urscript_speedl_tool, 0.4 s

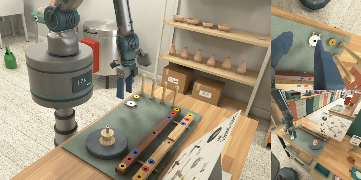R 9 559 1002, 7 99 12, 53 -14 83, 56. Base. Camera 654, 4 48 87, 100 -8 0

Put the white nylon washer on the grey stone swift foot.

speedl(in_tool([-0.023, 0.070, 0.053, -0.02, 0.00, 0.00]), a=5)
rq_move(96)
set_base([0.000, 0.000, 0.000])
